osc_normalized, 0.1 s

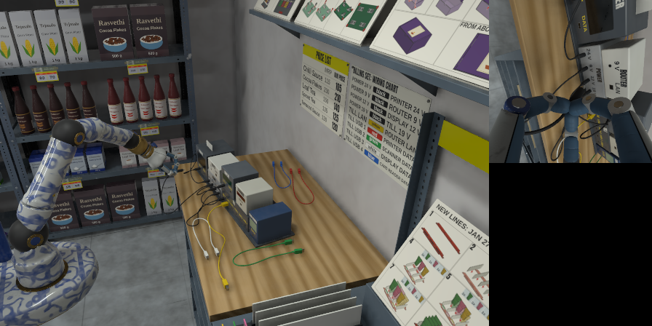R 619 285 984, 68 -1 -73, 53 -68 50, 0, tips 0 -9 134, 4 3 132, -9 6 134. Base. Camera 261 -1183 1790, 38 80 -46, 90 -43 -2

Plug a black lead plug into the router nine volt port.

[0.132, -0.006, -0.010, 0.083, 0.001, -0.087, 1.00, 0.000, 0.000, 0.000, 0.000, 0.000, 0.000, 0.000, 0.000, 0.000, 0.000, 0.000, 0.000]
